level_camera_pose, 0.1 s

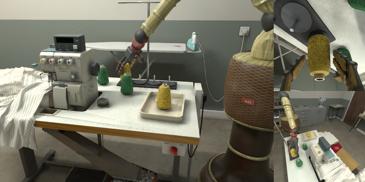R -82 388 1325, -39 82 42, -74 0 -68, 85. Base. Camera 1246, 0 38 93, 100 1 0
R479597581461582542426500432085 B500500500

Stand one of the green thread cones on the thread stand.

R480596581460582542426499432116
